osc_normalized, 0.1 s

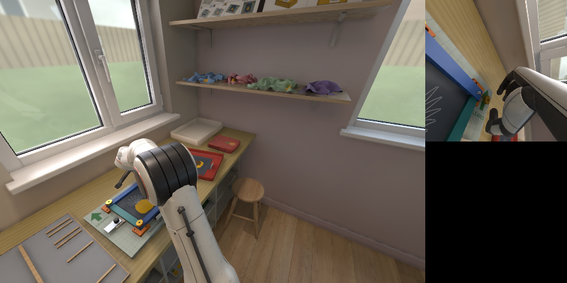R 778 -122 850, 9 -54 -84, 99 17 0, 26, tips 23 33 154, 23 100 157, 9 62 105, -14 57 94, -30 55 85. Base. Camera 9 94 1452, 64 -59 -49, -68 -73 0

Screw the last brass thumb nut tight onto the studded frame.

[0.000, 0.002, 0.016, 0.054, 0.013, 0.037, 0.62, 0.000, 0.000, 0.000, 0.000, 0.000, 0.000, 0.000, 0.000, 0.000, 0.000, 0.000, 0.000, 0.000, 0.000, 0.000, 0.000, 0.000, 0.000]
